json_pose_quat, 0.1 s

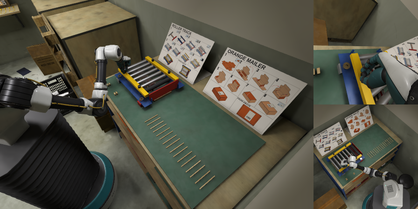R 569 -336 121, 0 -1 -100, 100 5 0, 9, tips 15 33 124, 24 57 126, 6 58 125, -10 43 56, -22 41 51. Base. Camera -274 -800 757, 66 20 -73, 23 -97 -6
{"arm": {"position": [0.569, -0.336, 0.121], "rotation": [0.003, 0.690, 0.724, -0.001], "gripper": 0.009, "thumb": [0.015, 0.033, 0.124], "index": [0.024, 0.057, 0.126], "middle": [0.006, 0.058, 0.125], "ring": [-0.010, 0.043, 0.056], "little": [-0.022, 0.041, 0.051]}, "base": [0.000, 0.000, 0.000]}

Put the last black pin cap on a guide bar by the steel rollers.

{"arm": {"position": [0.570, -0.336, 0.117], "gripper": 0.000, "thumb": [0.017, 0.050, 0.119], "index": [0.022, 0.048, 0.123], "middle": [0.006, 0.051, 0.121], "ring": [-0.011, 0.043, 0.056], "little": [-0.021, 0.041, 0.052]}}
